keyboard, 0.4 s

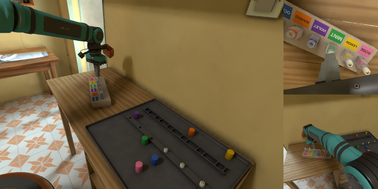R -244 395 874, 0 100 0, -85 0 52, 0. Camera 1278, 2 51 86, 100 -5 0

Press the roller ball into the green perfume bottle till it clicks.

> f16
